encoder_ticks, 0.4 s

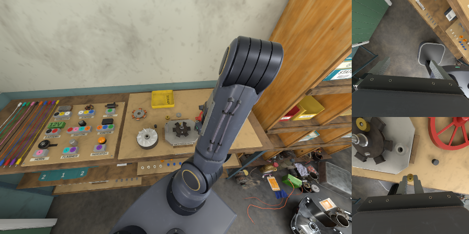R joints 2 8 -58 134 -9 26 -29, 192 -419 92, 0 1 -100, -37 -93 -1, 17. L joints 21 -3 -6 93 -18 81 -25, 325 441 327, 0 0 -100, 0 -100 0, 110. Torso joints 582. Base. Head -43 52. Camera 26 -51 739, 45 -42 -79, -68 -73 0
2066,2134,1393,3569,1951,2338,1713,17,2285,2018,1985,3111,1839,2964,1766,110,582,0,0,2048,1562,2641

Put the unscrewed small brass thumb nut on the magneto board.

2386,2260,1587,3564,2248,2212,1519,0,2285,2017,1985,3112,1839,2964,1767,110,582,0,0,2048,1562,2641
